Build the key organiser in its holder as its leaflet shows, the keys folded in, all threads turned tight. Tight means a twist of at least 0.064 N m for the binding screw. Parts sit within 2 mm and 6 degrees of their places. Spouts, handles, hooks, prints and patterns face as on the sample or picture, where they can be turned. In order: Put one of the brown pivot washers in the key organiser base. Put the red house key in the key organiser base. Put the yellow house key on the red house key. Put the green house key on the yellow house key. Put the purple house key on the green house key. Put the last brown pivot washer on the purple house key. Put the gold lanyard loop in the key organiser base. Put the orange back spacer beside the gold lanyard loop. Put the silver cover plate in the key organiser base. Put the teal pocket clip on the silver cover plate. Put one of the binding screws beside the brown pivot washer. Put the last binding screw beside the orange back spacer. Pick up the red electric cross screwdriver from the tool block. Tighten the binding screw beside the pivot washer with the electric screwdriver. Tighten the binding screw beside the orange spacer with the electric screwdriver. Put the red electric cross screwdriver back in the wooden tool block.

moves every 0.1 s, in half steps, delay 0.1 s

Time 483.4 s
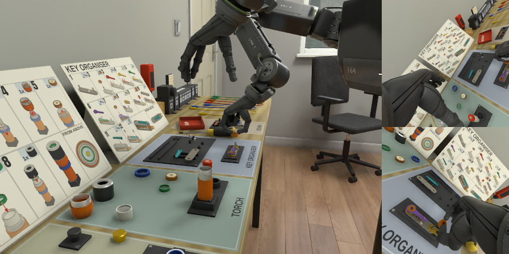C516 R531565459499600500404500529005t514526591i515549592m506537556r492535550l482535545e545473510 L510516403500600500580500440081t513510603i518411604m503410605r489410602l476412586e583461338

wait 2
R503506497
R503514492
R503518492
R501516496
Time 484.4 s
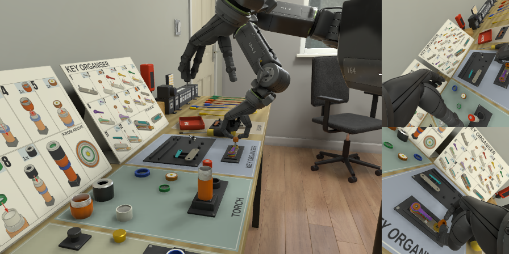C516 R532568458500600500404500529005t514526591i515549592m506537556r492535550l482535545e543476508 L510516403500600500580500440081t513510603i518411604m503410605r489410602l476412586e583461338

R501508501
R501508501
R503508500
R503508500
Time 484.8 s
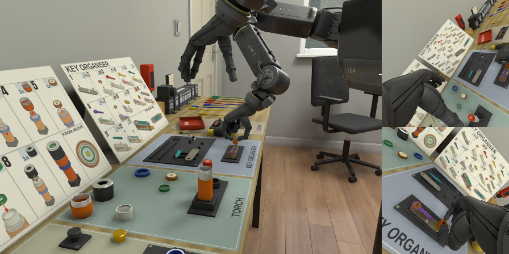C516 R532569458500600500404500529005t514526591i515549592m506537556r492535550l482535545e543477508 L510516403500600500580500440081t513510603i518411604m503410605r489410602l476412586e583461338

R501508501
R501510501t501504498i501496498
R501510501
R503508500
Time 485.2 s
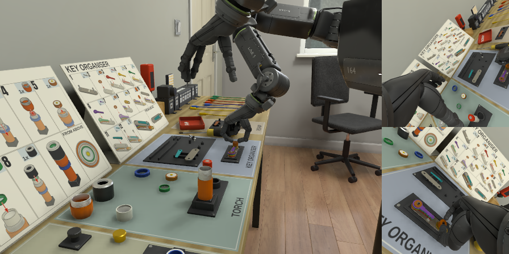C516 R532571458500600500404500529005t514526591i515549592m506537556r492535550l482535545e543478507 L510516403500600500580500440081t513510603i518411604m503410605r489410602l476412586e583461338

R503506500
hold
hold
hold
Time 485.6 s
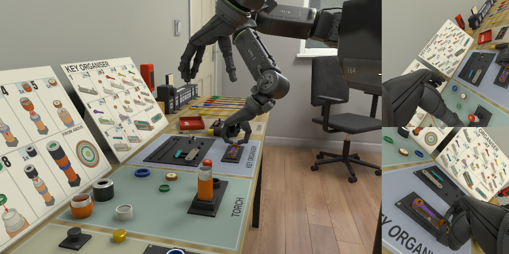C516 R532572458500600500404500529005t514526590i515549592m506537556r492535550l482535545e543479507 L510516403500600500580500440081t513510603i518411604m503410605r489410602l476412586e583461338

hold
Rt500502499i500498499
Rt500499500i500499500
Ri500501500
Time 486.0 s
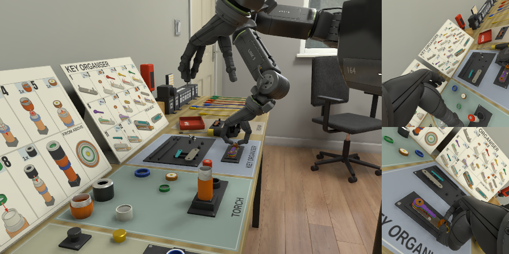C516 R532572458500600500404500529005t514526590i515549592m506537556r492535550l482535545e543480507 L510516403500600500580500440081t513510603i518411604m503410605r489410602l476412586e583461338

Rt500498500i500502500
Rt500497500i500503500
Ri499506500m500500503r500500502l500499502
Rt500499500m500499504r500498503l500499503
